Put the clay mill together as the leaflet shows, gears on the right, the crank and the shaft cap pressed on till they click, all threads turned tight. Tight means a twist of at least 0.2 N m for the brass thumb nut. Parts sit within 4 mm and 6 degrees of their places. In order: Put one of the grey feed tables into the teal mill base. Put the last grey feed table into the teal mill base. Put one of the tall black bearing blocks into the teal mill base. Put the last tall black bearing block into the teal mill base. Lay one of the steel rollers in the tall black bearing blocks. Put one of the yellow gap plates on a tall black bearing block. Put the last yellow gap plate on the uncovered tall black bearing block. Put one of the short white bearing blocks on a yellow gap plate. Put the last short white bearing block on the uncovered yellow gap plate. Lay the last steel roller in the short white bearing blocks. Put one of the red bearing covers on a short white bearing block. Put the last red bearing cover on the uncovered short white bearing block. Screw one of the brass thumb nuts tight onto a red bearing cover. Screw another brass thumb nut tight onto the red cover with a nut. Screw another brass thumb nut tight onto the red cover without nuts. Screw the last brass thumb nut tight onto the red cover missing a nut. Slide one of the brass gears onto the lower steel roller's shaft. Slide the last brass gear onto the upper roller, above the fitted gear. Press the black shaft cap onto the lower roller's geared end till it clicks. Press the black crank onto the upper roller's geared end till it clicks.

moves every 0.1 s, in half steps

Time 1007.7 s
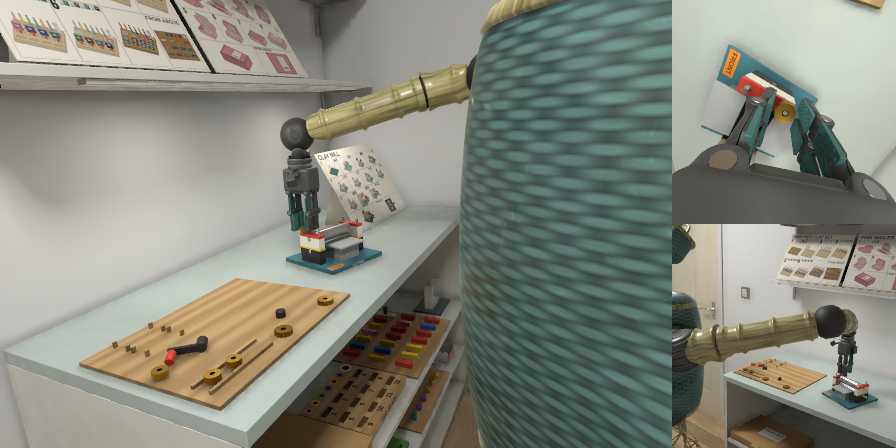C514 R476571542500600500411500545031e591487521

R499500498500398500500e503518505
R498498500500398500500
R500500500500398500500e503520505
R500500500502398500500
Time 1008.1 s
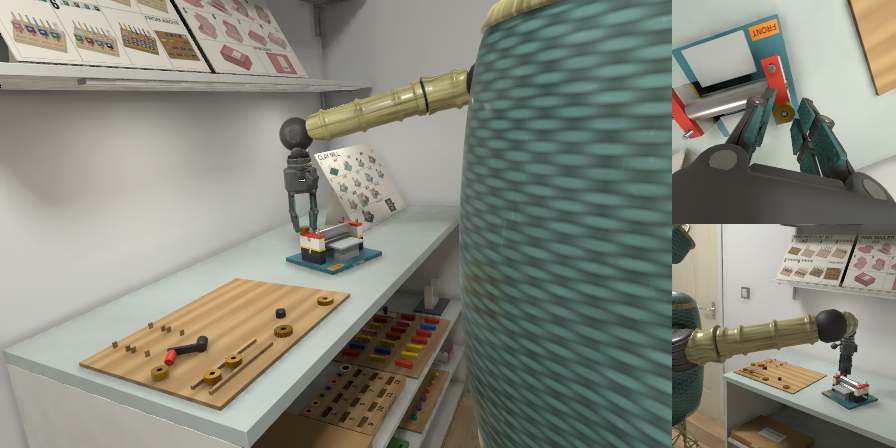C514 R476571542500600499405500470031e592491522

R500500500502414500481e505514503
R500498498500454500500
R500500498500486500500
hold
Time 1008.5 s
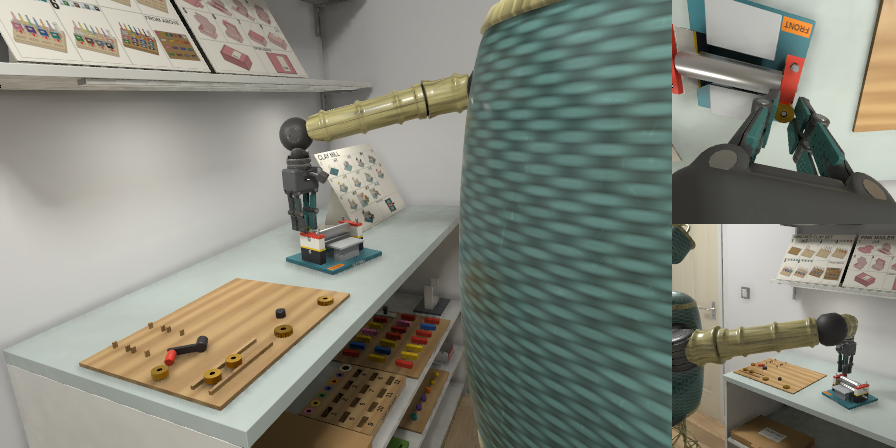C514 R476571541500600500424500435022e592492522

R502500500500516500500
R502500500500556500500
R502500500500590500500e499488498
R502500500498604500500
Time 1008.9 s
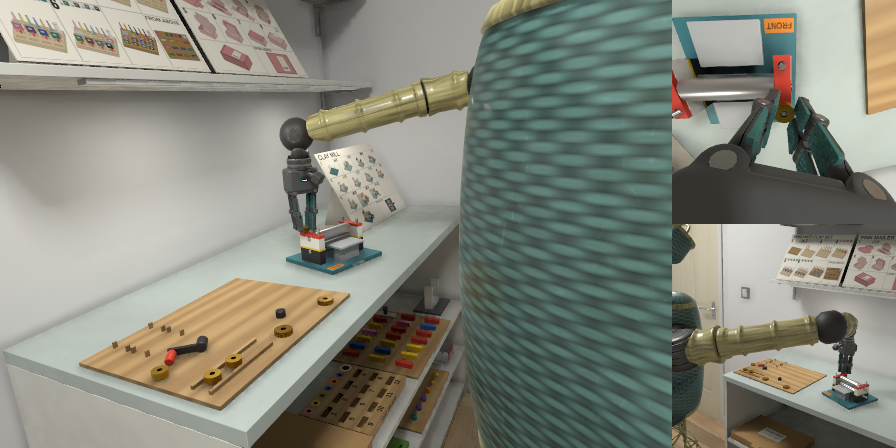C514 R476571541500600500406500466022e592491522

R502500500498608500500e497488497
R502500500500608500500
R502500500500608500500e497482495
R502500500500608498500e497484495
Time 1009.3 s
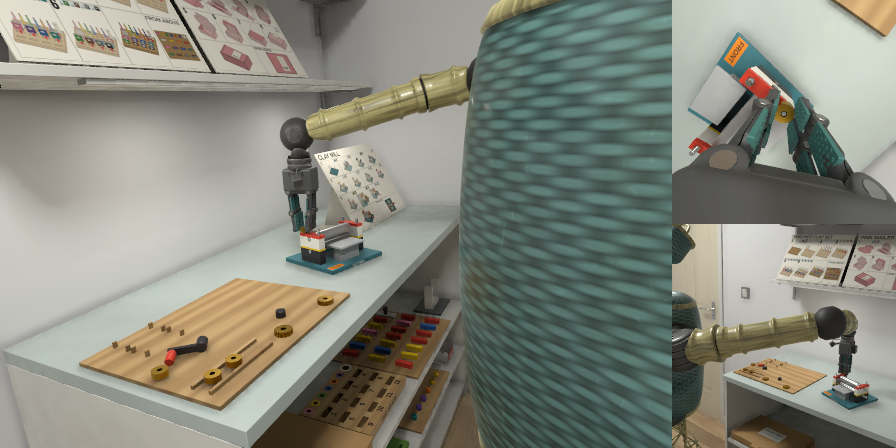C514 R476571542499600500410499543022e591487521

R502500500500608498500
R504500501500608500500e495480495
R504500501500610500500
R504500501500610500500e491480494
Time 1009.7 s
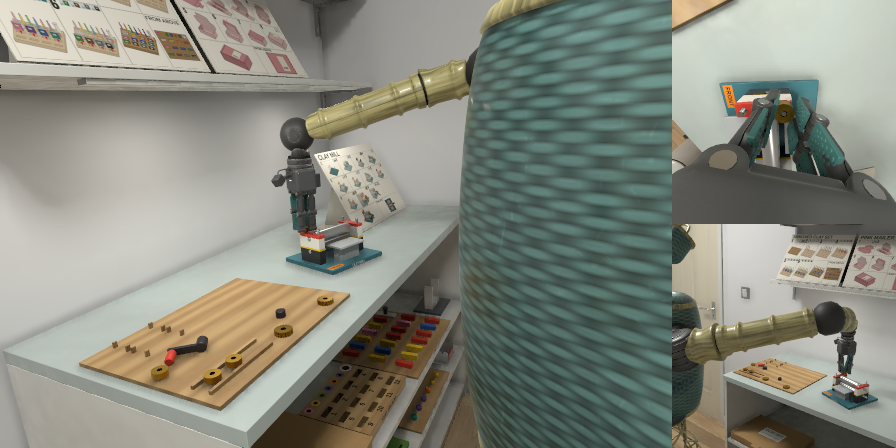C514 R476571542499600500467499594022e590483520

R504500501499608498500
R504500501499608498500e492480492
R504500501500608498500
R504500501500608498500e490476491
